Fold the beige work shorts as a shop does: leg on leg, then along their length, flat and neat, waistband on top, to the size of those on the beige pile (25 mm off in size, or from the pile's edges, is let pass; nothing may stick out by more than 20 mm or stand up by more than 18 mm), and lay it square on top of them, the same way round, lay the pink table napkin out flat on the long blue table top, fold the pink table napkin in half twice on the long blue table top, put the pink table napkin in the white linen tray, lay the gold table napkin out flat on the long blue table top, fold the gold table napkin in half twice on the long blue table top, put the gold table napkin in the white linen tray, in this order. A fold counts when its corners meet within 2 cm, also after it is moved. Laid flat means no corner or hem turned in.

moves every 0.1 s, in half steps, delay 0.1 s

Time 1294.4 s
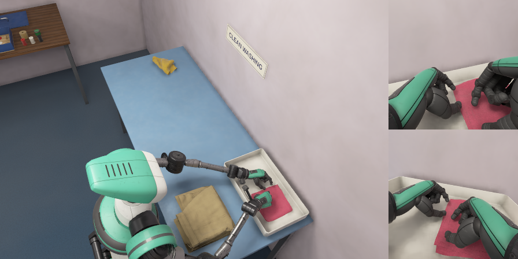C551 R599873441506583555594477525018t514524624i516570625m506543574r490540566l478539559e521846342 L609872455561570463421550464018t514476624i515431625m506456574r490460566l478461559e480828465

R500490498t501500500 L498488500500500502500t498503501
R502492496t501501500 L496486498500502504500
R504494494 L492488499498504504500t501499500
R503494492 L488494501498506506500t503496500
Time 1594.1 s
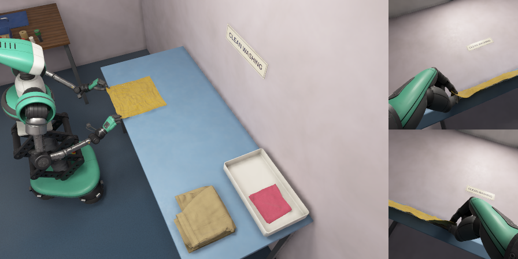C551 R380876584557539572539410518000t516540624i517552625m506545563r490543556l478542551e283864490 L347876655592539498461590482000t515461624i517448624m507455563r490457556l478458551e220846677

R510466503488500525500t504532483 L510466505490500525500
R514466507488500525500 L514468507488500527500
R521470511488500527500 L521470509488500527500
R527472512488500527500 L525472510488500525500
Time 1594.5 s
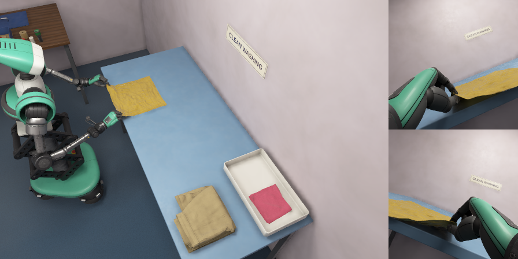C551 R382869585549554568554420525000t516540623i517552625m506545563r490543556l478542551e286862487 L349870656583555494446580475000t515461624i517448624m507455563r490457556l478458551e218842680

R531474514488500525500 L527472512488500525500
R533474514489500523500 L527474512488500525500i506529483
R533474514489500523500 L527474514489500523500
R533474514489500523500 L527476514489500523500
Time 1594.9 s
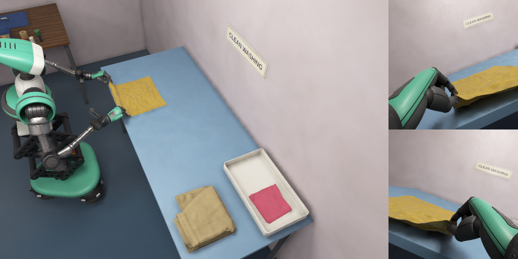C551 R388865588538568563568433531000t516540623i517552625m506545563r490543556l478542551e297863489 L354864658572568489432567469000t515461624i517448624m507455563r490457556l478458551e225835687

R533476516489500523500 L529476514489498523500
R533476516489500523500 L529474514488498525500
R531472516489500523500 L529474516488500525500
R531472514489500521500 L529472516489500523500
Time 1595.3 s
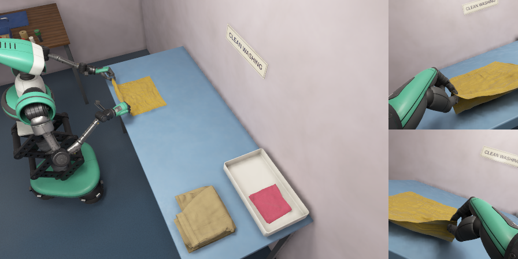C551 R395859591524579557579450536000t516540623i517552625m506545563r490543556l478542551e311862493 L360859661558579483421550464000t515461624i517448624m507455563r490457556l478458551e233828692

R529472514489500521500 L529472512489500521500
R529470512489500519500 L529472512489500521500
R529470514491500519500 L529470512491500519500
R531470514491500519500 L529470514491500519500
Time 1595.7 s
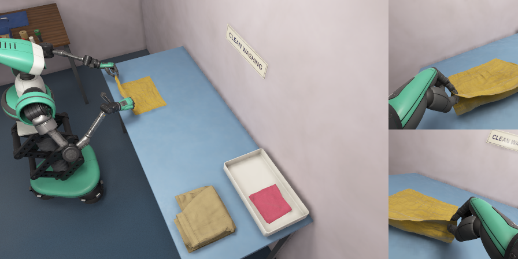C551 R400854593513585551584463539000t516541623i517552625m506545563r490543556l478542551e325858499 L366855664547585477415537461000t515461624i517448624m507455563r490457556l478458551e242823695

R529472514491500519500 L529472514489500521500
R529472514491500521500 L531472514489500521500
R531474514489500521500 L531474514489498521500t505467483
R533476516489500521500 L533478514491498521500
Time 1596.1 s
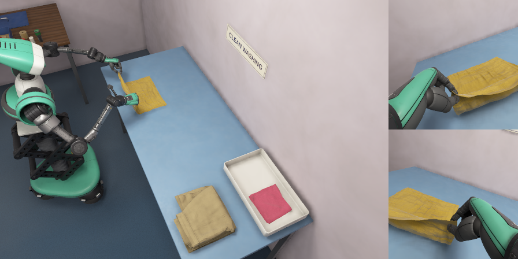C551 R407848596499589545589481541000t516541623i517552625m506545563r490543556l478542551e337853507 L372848667533590471411519459000t515461624i517448624m507455563r490457556l478458551e251821695

R533478516491500519500 L535480516491500519500
R533480516493500516500 L535480516491500517500
R535482516493500514500 L533482516493500516500e553484489
R535486518493500514500 L535486516493500514500e553482487
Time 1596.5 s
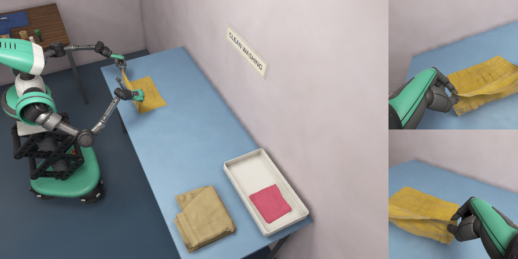C551 R414844599486591539591496542000t516541623i517552625m506545563r490543556l478542551e347845516 L379844670521591465409504458000t515461624i517448624m507455563r490457556l478458551e263820693

R537490518493500514500 L537492518493500514500
R535498518493500512500t504531484 L537500518495498514500
R537502518495500510500 L537504518495498512500
R533508516495500510500 L533506514497500508500
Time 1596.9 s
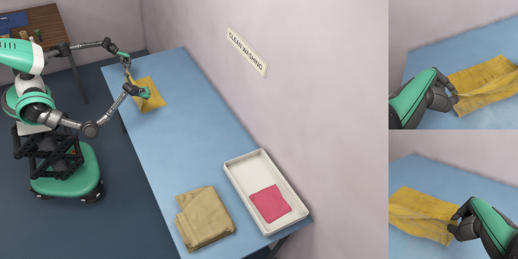C551 R421843603477591534590507542000t516541623i516552625m506545563r490543556l478542551e353837525 L387843673511591460409492458000t515461624i517448624m507455563r490457556l478458551e275817689

R527508512497500508500 L527508512497500508500
R519508509496500504500 L519508509
R512506505498500502500 L512506505498500504500
R506502504 L506504504
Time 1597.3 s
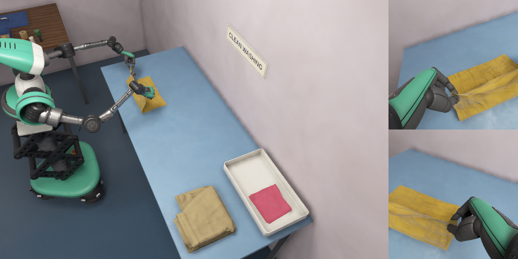C551 R426845605472590532590513542000t516541623i516552625m506545563r490543556l478542551e356831532 L391845675506591458410487459000t515461624i517448624m507455563r490457556l478458551e283816685

hold
hold
hold
hold
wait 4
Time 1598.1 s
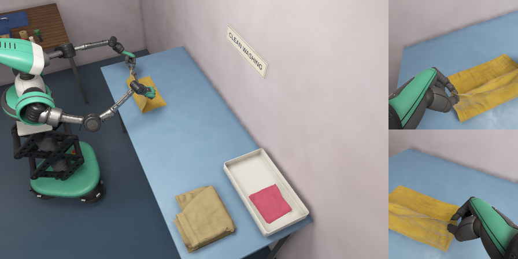C551 R427845606471590532590514542000t516541623i516552625m506545563r490543556l478542551e356830533 L392845676505591458410486459000t515461624i517448624m507455563r490457556l478458551e284815684

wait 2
R502500498498502502500 L498498502
hold
R502500498 L498498504500498502500
R502500498498500502500 L498500504498498502500
R504500496 L500500504498500502500
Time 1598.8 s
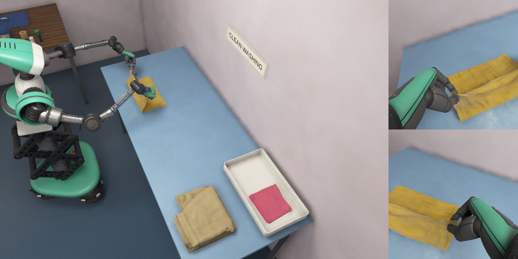C551 R427845605471590531590515541000t516541623i516552625m506545563r490543556l478542551e356829533 L392845676505591458410486459000t515461624i517448624m507455563r490457556l478458551e284815685

R504500498498500502500 L500500504498500502500
R504500498 L498498504
R502498498498500502500 L498498504500500502500
hold
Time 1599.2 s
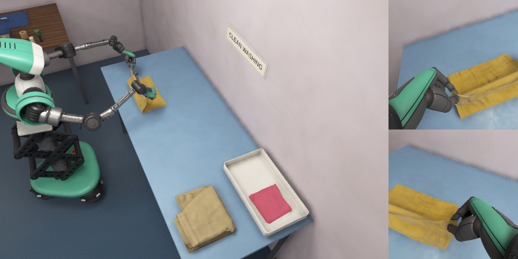C551 R428845605469590530590517541000t516541623i516552625m506545563r490543556l478542551e357828534 L392845677504590457411484458000t515461624i517448624m507455563r490457556l478458551e284815684

hold
R500500500
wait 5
R498498498
hold
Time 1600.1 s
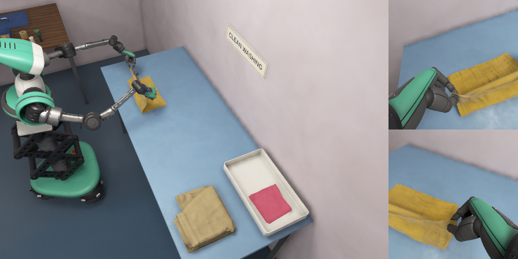C551 R428845605469590530589518541000t516541623i516552625m506545563r490543556l478542551e357827534 L392845678503590457411483458000t515461624i517448624m507455563r490457556l478458551e285815684

hold
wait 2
L498500500
R498500498 L496500498 B501500500
R494500496 L494500496 B503500500
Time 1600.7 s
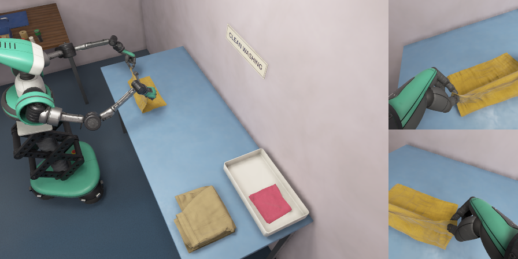C551 R428845604469590530589518541000t516541623i516552625m506545563r490543556l478542551e357827534 L392845678503590457411483458000t515461624i517448624m507455563r490457556l478458551e285815684

R492500495 L492498497 B505500500
R492500495 L492500497 B506500500
R490498495 L490500495 B506500500
R486498493 L486500493 B507500500
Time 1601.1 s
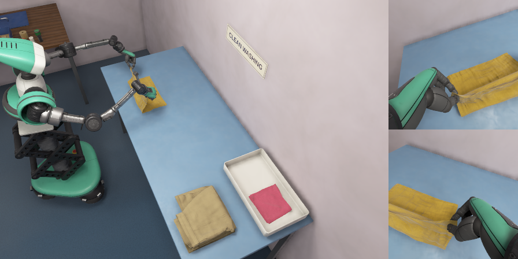C551 R428845604469590530590517541000t516541623i516552625m506545563r490543556l478542551e358829533 L392845678503590457411483458000t515461624i517448624m507455563r490457556l478458551e285815686

R481498491 L481498491 B509500500
R481500491 L481498491 B510500500
R481502491 L481500491 B511500500
R479500489 L479500491 B512500500
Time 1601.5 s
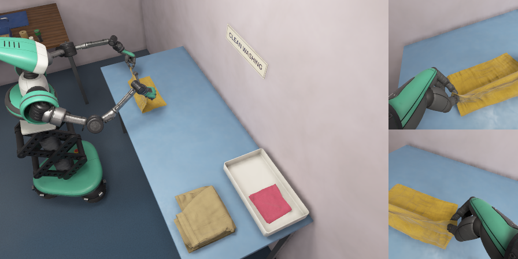C551 R428845604469590530590517541000t516541623i516552625m506545563r490543556l478542551e360832532 L392845677503590457411483458000t515461624i517448624m507455563r490457556l478458551e285816689

R475498488 L475498490 B513500500
R475500488 L475498488 B514500500
R473500486 L473498488 B515500500
R473498486 L473500488 B516501500
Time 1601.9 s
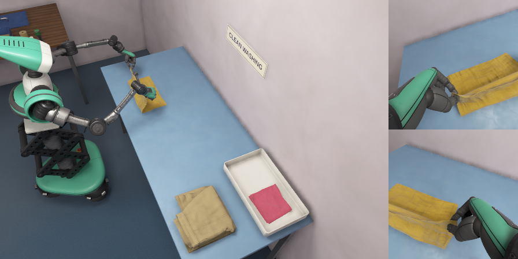C551 R428845604469590530590517541000t516541623i516552625m506545563r490543556l478542551e363835530 L392845677503590457411483458000t515461624i517448624m507455563r490457556l478458551e285817694

R471500486 L473500486 B516501500
R471498486 L471500486e473496514 B516500500
R469500484e490514473 L469500484 B516500501
R469500482 L469498484 B517500501
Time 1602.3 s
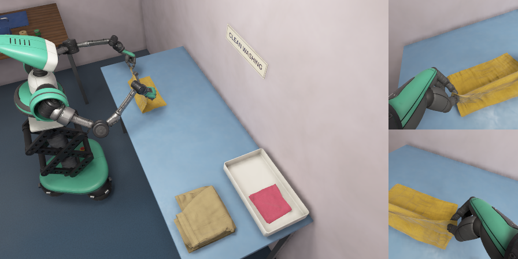C551 R428845604469590530590517541000t516541623i516552625m506545563r490543556l478542551e367839529 L392845678503590457411483458000t515461624i517448624m507455563r490457556l478458551e285817699

R469498484 L469498484 B518500500
R469500486500500502500 L467500486 B518500500
R469500484 L469498486 B518500500
R469500484 L469498486 B517500500
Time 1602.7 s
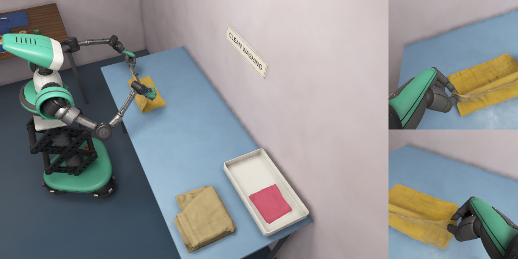C551 R428845604468590530590518541000t516541623i516552625m506545563r490543556l478542551e372842527 L392845678503590457411483458000t515461624i517448624m507455563r490457556l478458551e286817704

R469498484 L469500484 B517500500
R469498484 L469498484 B517500500
R469498484 L469498486 B517500500
R471500486 L471500486 B516500500
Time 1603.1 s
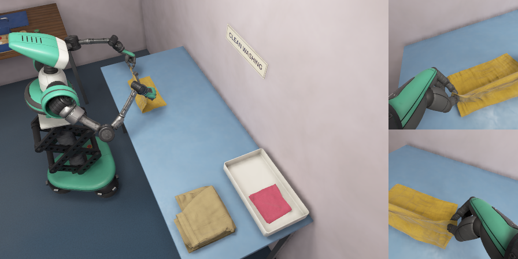C551 R428845604469590530590518541000t516541623i516552625m506545563r490543556l478542551e375845525 L392845677503590457411483458000t515461624i517448624m507455563r490457556l478458551e287817709

R471500486 L471500486 B516501500
R471500486 L471498486 B516500500
R473498486 L473498488 B515500500
R477500487500500500500 L475500488 B513500500
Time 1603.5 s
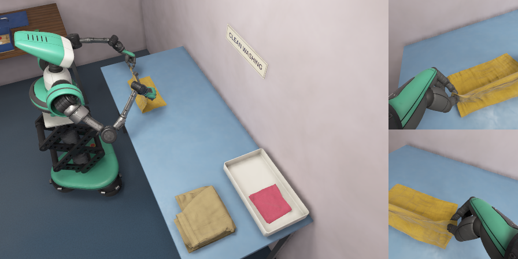C551 R428845604469590530590518541000t516541623i516552625m506545563r490543556l478542551e379847524 L392845678503590457411483458000t515461624i517448624m507455563r490457556l478458551e288816713

R477500487 L477498487 B513501500
R477498489 L477498489 B512500500
R479498491 L479500491 B511500500
R483500491 L483502491 B510500500
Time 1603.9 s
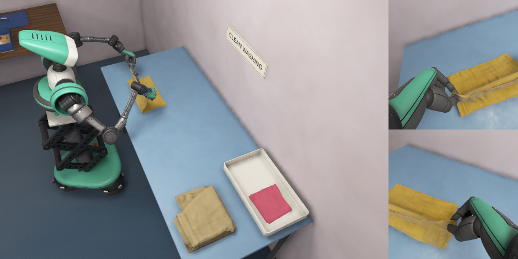C551 R428845604469590530590517541000t516541623i516552625m506545563r490543556l478542551e381848524 L392845677503590457411483458000t515461624i517448624m507455563r490457556l478458551e289815716

R483500491 L483498491 B509500500
R486500493 L486498493 B508500500
R488498493 L488498495 B506500500
R490498495 L490498497 B505500500
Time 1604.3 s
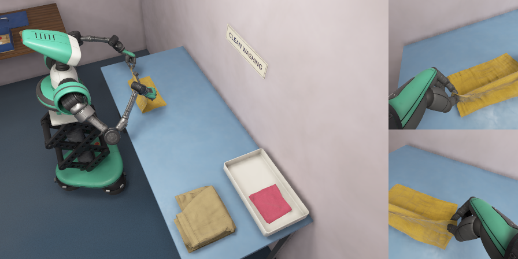C551 R428845604469590530590517541000t516541623i516552625m506545563r490543556l478542551e383849523 L392845677503590457411483458000t515461624i517448624m507455563r490457556l478458551e289814718

R492500497 L492498497 B504500500
R494498496 L494498496 B503500500
L498500498
hold
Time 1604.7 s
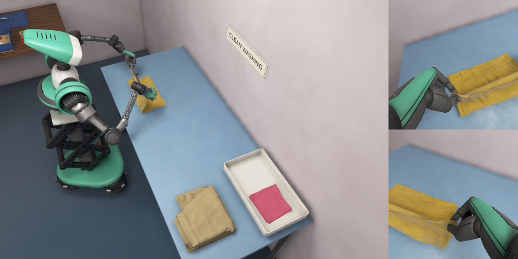C551 R428845604469590530590518541000t516541623i516552625m506545563r490543556l478542551e384849523 L392845677503590457411483458000t515461624i517448624m507455563r490457556l478458551e290814719

hold
hold
R500500500
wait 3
R502500502498500502500 L502500502498500502500
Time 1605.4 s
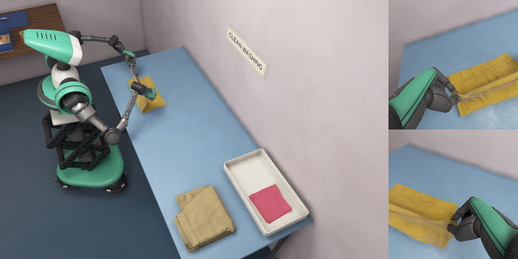C551 R428845604469590530590518541000t516541623i516552625m506545563r490543556l478542551e384849523 L392845677503590457411483458000t515461624i517448624m507455563r490457556l478458551e290814719

R506502504498500504500 L504502504498500504500
R510506505496500506500 L508506505496500506500
R512508505497500508500 L510508507497500508500
R514508505495500510500 L515510509495500512500
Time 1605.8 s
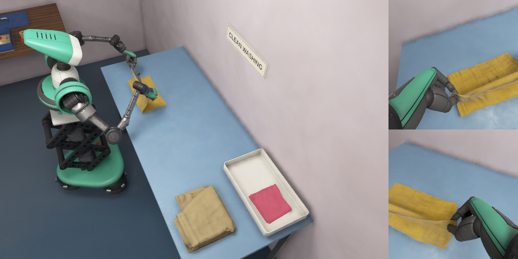C551 R429846605466590529589521541000t516541623i516552625m506545563r490543556l478542551e385849524 L393846678500589455411480459000t515461624i517448624m507455563r490457556l478458551e291814718

R516510507495500512500 L517510509495500512500
R519512509495500514500 L517512511493500512500
R519512509495500514500 L515512511493500512500
R518512507493500512500 L515512509495500512500
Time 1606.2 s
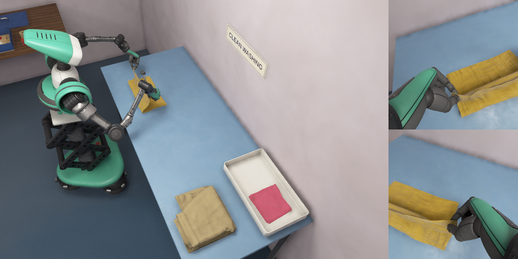C551 R433848606457587525586531540000t516541623i516552625m506545563r490543556l478542551e388847528 L396848680492587451414469460000t515461624i517448624m507455563r490457556l478458551e297816718

R516510507493500510500 L517512509495500512500
R514512507495498510500 L517512509495500512500
R517512509495500510500 L517512509495500510500
R517512509495500510500 L515512509497500510500
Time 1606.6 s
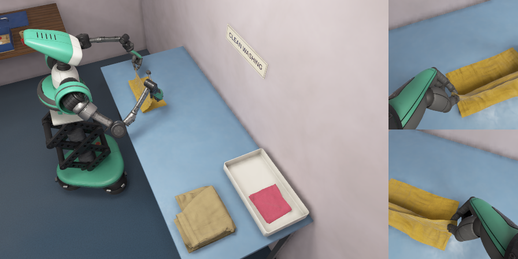C551 R436851608449584521583540539000t516541623i517552625m506545563r490543556l478542551e391845533 L399851682484584447417460462000t515461624i517448624m507455563r490457556l478458551e304818716

R516514507495500510500 L515514509497500510500
R516514507497500508500 L514514507497500510500
R516512507497500508500 L516514507495500508500
R512512507497500508500 L514512507497500508500
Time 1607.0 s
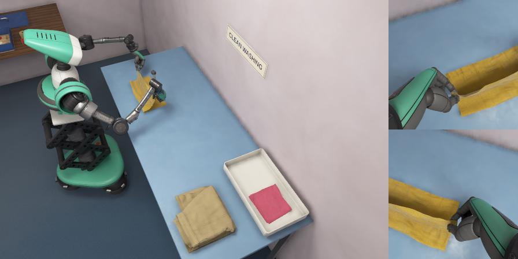C551 R439854609443580519580548537000t516541623i517552625m506545563r490543556l478542551e394843537 L402854683478580445420453463000t515461624i517448624m507455563r490457556l478458551e309819714

R512510505496500506500 L510510505497500508500
R510508503496500504500 L508506503
R506504502498500504500 L506504504498500504500
L502502502
